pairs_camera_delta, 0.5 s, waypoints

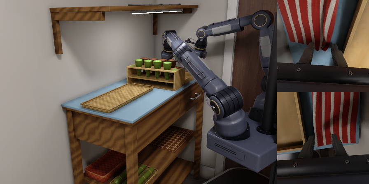R 351 -151 1630, -10 85 52, 54 -39 75, 38. L 190 -158 1737, -2 82 58, -52 49 -70, 38. Base. Camera 412, -2 -95 -30

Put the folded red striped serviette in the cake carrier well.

R: position x=+4 y=-12 z=-5 rotation rx=+5.3 ry=-6.9 rz=+13.5 | L: position x=+1 y=-34 z=-12 rotation rx=-0.3 ry=-7.6 rz=+16.1 | base forward=+0 left=+0 turn_left=+0.0
